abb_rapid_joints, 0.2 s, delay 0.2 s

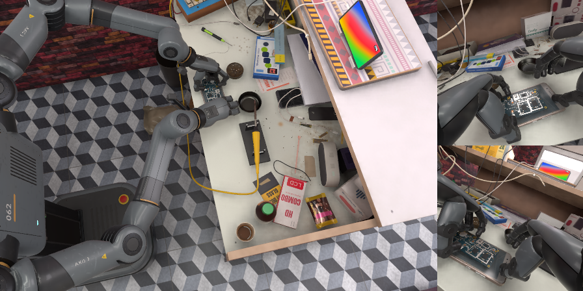R joints 51 0 -65 63 -6 -50 86, 639 220 33, 28 31 -91, 94 10 33, 44, tips 16 16 123, 26 77 125, 6 77 125, -15 77 121. L joints 43 77 -64 79 -81 29 -159, 621 316 12, 0 -38 -93, -99 -15 7, 28, tips 17 -17 108, 27 -77 109, 6 -44 64, -13 -41 57. Torso joints 567. Camera 531 -257 1033, 6 33 -94, 98 -21 -1
T_ROB_R: MoveAbsJ [51.4,-0.4,-64.5,63.2,-6.0,-50.5,86.3], vmax, fine, tool0;
T_ROB_R: g_MoveTo 44.0;
T_ROB_R: Set_thumb [16.4,16.3,122.9];
T_ROB_R: Set_index [26.2,76.6,124.6];
T_ROB_R: Set_middle [5.6,77.0,124.5];
T_ROB_R: Set_ring [-15.3,77.2,121.2];
T_ROB_L: MoveAbsJ [43.4,76.6,-63.6,79.2,-81.0,29.0,-159.3], vmax, fine, tool0;
T_ROB_L: g_MoveTo 27.7;
T_ROB_L: Set_thumb [16.8,-16.6,108.0];
T_ROB_L: Set_index [26.8,-77.5,109.1];
T_ROB_L: Set_middle [5.6,-44.2,63.8];
T_ROB_L: Set_ring [-13.4,-41.2,56.8];
Set_torso [566.6];

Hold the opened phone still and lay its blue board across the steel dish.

T_ROB_R: MoveAbsJ [51.4,-0.5,-64.6,62.6,-6.3,-50.0,86.6], vmax, fine, tool0;
T_ROB_R: g_MoveTo 46.6;
T_ROB_R: Set_thumb [15.6,14.1,123.9];
T_ROB_R: Set_index [26.2,77.6,124.8];
T_ROB_R: Set_middle [5.6,76.5,124.7];
T_ROB_R: Set_ring [-15.7,77.5,121.2];
T_ROB_L: MoveAbsJ [45.5,75.8,-62.5,76.2,-79.5,32.2,-160.9], vmax, fine, tool0;
T_ROB_L: g_MoveTo 12.6;
T_ROB_L: Set_thumb [18.4,-27.1,105.5];
T_ROB_L: Set_index [25.8,-65.5,105.5];
T_ROB_L: Set_middle [5.6,-45.0,63.5];
T_ROB_L: Set_ring [-13.3,-42.7,56.3];
